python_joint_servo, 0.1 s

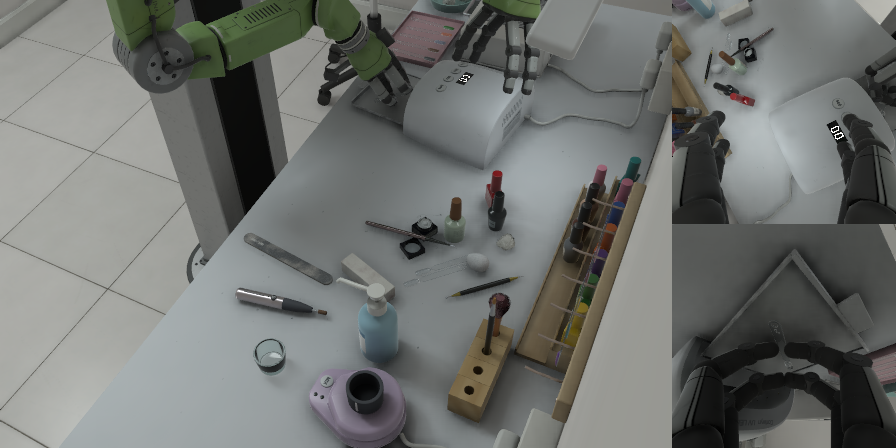R joints -63 -31 16 105 5 -71 -42, 280 71 775, 41 33 -85, -62 78 0, 4, tips 18 -12 131, 18 8 130, -18 7 130, -18 -7 130. L joints -11 4 26 85 148 149 103, 470 12 915, -10 -42 -90, -79 59 -19, 126, tips 18 74 147, 18 -74 147, -18 -74 147, -18 74 147. Torso joints 755. Camera 745 -928 1619, -37 56 -74, 88 47 -8
right.servo_j([-1.096, -0.548, 0.284, 1.827, 0.094, -1.244, -0.738])
right.gripper.move(0.004)
right.move_thumb(0.018, -0.012, 0.131)
right.move_index(0.018, 0.008, 0.130)
right.move_middle(-0.018, 0.007, 0.130)
right.move_ring(-0.018, -0.007, 0.130)
left.servo_j([-0.189, 0.078, 0.446, 1.480, 2.575, 2.592, 1.792])
left.gripper.move(0.126)
left.move_thumb(0.018, 0.074, 0.147)
left.move_index(0.018, -0.074, 0.147)
left.move_middle(-0.018, -0.074, 0.147)
left.move_ring(-0.018, 0.074, 0.147)
torso.move(0.755)

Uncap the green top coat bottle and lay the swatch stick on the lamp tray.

right.servo_j([-1.101, -0.540, 0.274, 1.810, 0.078, -1.224, -0.734])
right.gripper.move(0.000)
right.move_thumb(0.018, -0.009, 0.129)
right.move_index(0.018, 0.006, 0.130)
right.move_middle(-0.018, 0.005, 0.129)
right.move_ring(-0.018, -0.005, 0.129)
